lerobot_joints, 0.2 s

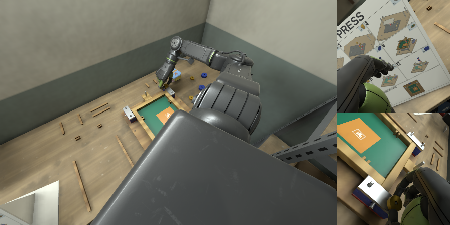R joints -2 71 1 80 108 -85 -90, 348 -480 860, -1 0 -100, 21 98 0, 10, tips 15 30 106, 18 64 108, 6 45 63, -10 43 56, -22 42 51. L joints -15 52 36 132 74 -88 -5, 331 357 969, -1 -1 -100, -91 42 0, 96, tips 15 12 123, 21 -106 124, 4 -106 125, -13 -107 122, -28 -104 102. Torso joints 428. Base. Head -57 57. Camera 58 -60 1384, 29 -45 -84, -84 -54 0
{"right_j1.pos": -1.6, "right_j2.pos": 70.9, "right_j3.pos": 0.7, "right_j4.pos": 80.4, "right_j5.pos": 108.4, "right_j6.pos": -85.4, "right_j7.pos": -90.0, "right_grip.pos": 10, "right_thumb_x.pos": 14.9, "right_thumb_y.pos": 29.9, "right_thumb_z.pos": 106.4, "right_index_x.pos": 17.8, "right_index_y.pos": 64.3, "right_index_z.pos": 107.6, "right_middle_x.pos": 6.3, "right_middle_y.pos": 44.8, "right_middle_z.pos": 62.7, "right_ring_x.pos": -10.1, "right_ring_y.pos": 43.2, "right_ring_z.pos": 55.7, "right_little_x.pos": -21.8, "right_little_y.pos": 41.6, "right_little_z.pos": 50.8, "left_j1.pos": -15.4, "left_j2.pos": 51.7, "left_j3.pos": 36.2, "left_j4.pos": 132.5, "left_j5.pos": 73.8, "left_j6.pos": -88.4, "left_j7.pos": -4.9, "left_grip.pos": 100, "left_thumb_x.pos": 15.0, "left_thumb_y.pos": 12.0, "left_thumb_z.pos": 123.1, "left_index_x.pos": 21.1, "left_index_y.pos": -105.7, "left_index_z.pos": 124.2, "left_middle_x.pos": 4.0, "left_middle_y.pos": -106.2, "left_middle_z.pos": 125.3, "left_ring_x.pos": -12.6, "left_ring_y.pos": -106.9, "left_ring_z.pos": 121.5, "left_little_x.pos": -28.2, "left_little_y.pos": -104.4, "left_little_z.pos": 102.2, "t1.pos": 428.3, "forward.pos": 0.0, "left.pos": 0.0, "turn_left.pos": 0.0, "pan.pos": -57.2, "tilt.pos": 57.4}

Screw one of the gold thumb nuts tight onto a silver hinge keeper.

{"right_j1.pos": -2.0, "right_j2.pos": 71.0, "right_j3.pos": 0.9, "right_j4.pos": 80.6, "right_j5.pos": 108.4, "right_j6.pos": -85.0, "right_j7.pos": -89.8, "right_grip.pos": 13, "right_thumb_x.pos": 14.9, "right_thumb_y.pos": 26.8, "right_thumb_z.pos": 106.4, "right_index_x.pos": 18.0, "right_index_y.pos": 67.4, "right_index_z.pos": 107.6, "right_middle_x.pos": 6.3, "right_middle_y.pos": 44.9, "right_middle_z.pos": 62.7, "right_ring_x.pos": -10.4, "right_ring_y.pos": 42.6, "right_ring_z.pos": 55.9, "right_little_x.pos": -21.1, "right_little_y.pos": 40.7, "right_little_z.pos": 51.4, "left_j1.pos": -15.3, "left_j2.pos": 51.7, "left_j3.pos": 36.2, "left_j4.pos": 132.4, "left_j5.pos": 73.8, "left_j6.pos": -88.4, "left_j7.pos": -4.9, "left_grip.pos": 100, "left_thumb_x.pos": 15.0, "left_thumb_y.pos": 12.0, "left_thumb_z.pos": 123.1, "left_index_x.pos": 21.1, "left_index_y.pos": -105.6, "left_index_z.pos": 124.2, "left_middle_x.pos": 4.0, "left_middle_y.pos": -106.2, "left_middle_z.pos": 125.3, "left_ring_x.pos": -12.6, "left_ring_y.pos": -106.9, "left_ring_z.pos": 121.5, "left_little_x.pos": -28.2, "left_little_y.pos": -104.3, "left_little_z.pos": 102.2, "t1.pos": 428.3, "forward.pos": 0.2, "left.pos": 0.0, "turn_left.pos": 0.0, "pan.pos": -57.2, "tilt.pos": 57.3}
